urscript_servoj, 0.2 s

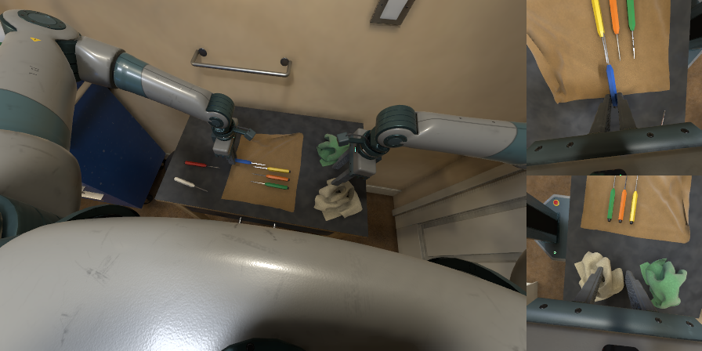R joints 71 52 -95 133 68 -76 -5, 420 -192 882, 1 14 -99, 100 -4 0, 51. L joints 84 38 -120 121 67 -65 -2, 459 182 816, 0 1 -100, -100 3 0, 14. Torso joints 769. Base. Camera 115 9 1471, 41 6 -91, 15 -99 0
servoj([1.2410, 0.9011, -1.6562, 2.3223, 1.1924, -1.3223, -0.0846]) # right
rq_move(154) # right
servoj([1.4659, 0.6583, -2.0862, 2.1095, 1.1658, -1.1370, -0.0378]) # left
rq_move(226) # left
set_torso([0.769])
set_base([0.000, 0.000, 0.0000])

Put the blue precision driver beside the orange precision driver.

servoj([1.2419, 0.9018, -1.6555, 2.3234, 1.1938, -1.3224, -0.0845]) # right
servoj([1.4383, 0.5535, -2.0723, 2.1038, 1.1478, -1.1530, 0.0643]) # left
rq_move(254) # left
